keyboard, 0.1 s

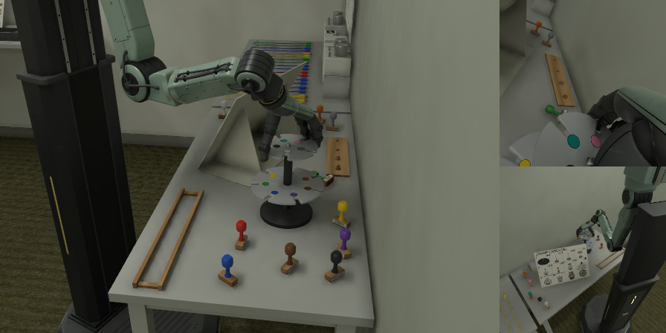R 90 536 1092, 0 100 2, 75 -1 66, 115, tips 20 -19 143, 27 133 144, 6 131 147, -16 128 145. Base. Camera 728, 0 47 88, 100 0 0

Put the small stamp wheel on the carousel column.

> d1
